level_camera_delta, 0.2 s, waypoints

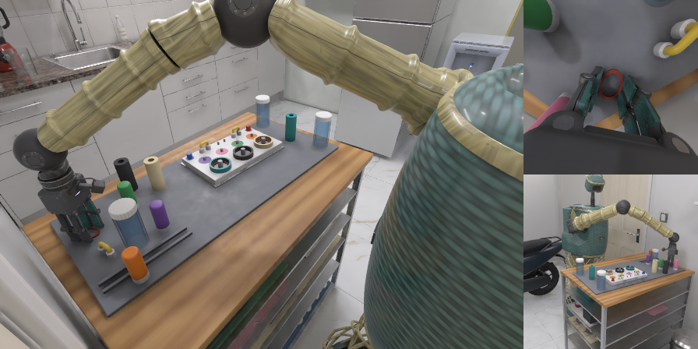R -447 518 481, 0 100 0, -11 0 -99, 36. Base. Camera 546, -1 60 80, 100 2 0

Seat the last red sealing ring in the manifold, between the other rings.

R500490500500500500499 B500500500
